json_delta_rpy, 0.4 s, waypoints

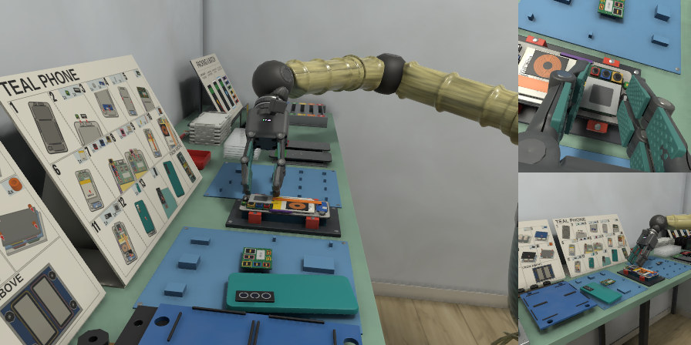R 633 201 58, -26 65 -71, 94 35 -2, 41. Camera 309 859 338, 42 -84 -34, -89 -46 4

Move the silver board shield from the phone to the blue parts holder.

{"arm": {"position": {"x": -0.2, "y": 0.5, "z": -1.2}, "rotation": {"roll": 0.2, "pitch": 0.2, "yaw": 0.0}, "grip": 0.28}}
